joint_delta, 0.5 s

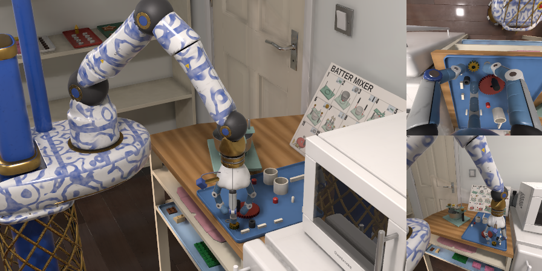R joints 57 41 1 106 -2 33 -115, 316 -377 851, 0 -1 -100, 48 88 -1, 37, tips 0 -26 147, 23 13 146, -23 13 147. Torso joints 564. Base. Camera -266 -1564 1753, 35 82 -45, 91 -41 -4

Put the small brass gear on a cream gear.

R499535500492497473503501t500500500i500500500m500500500 B500500500
